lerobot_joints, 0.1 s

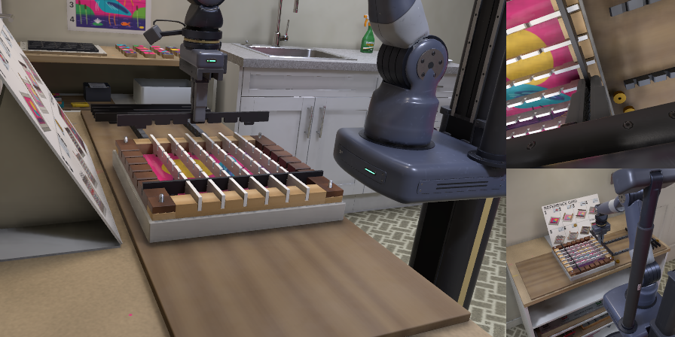R joints -1 36 87 -1 58 -2, 515 5 112, -1 -1 -100, 6 -100 1, 4. Torso joints 534. Base. Camera 740 858 329, -35 -87 -34, -94 34 9
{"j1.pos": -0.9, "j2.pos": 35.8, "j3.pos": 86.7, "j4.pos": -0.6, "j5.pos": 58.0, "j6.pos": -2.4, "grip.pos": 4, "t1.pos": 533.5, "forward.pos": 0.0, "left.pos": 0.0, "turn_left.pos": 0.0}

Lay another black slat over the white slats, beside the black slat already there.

{"j1.pos": -7.0, "j2.pos": 35.8, "j3.pos": 86.6, "j4.pos": -0.2, "j5.pos": 58.0, "j6.pos": 3.4, "grip.pos": 0, "t1.pos": 533.5, "forward.pos": 0.1, "left.pos": 0.0, "turn_left.pos": 0.0}
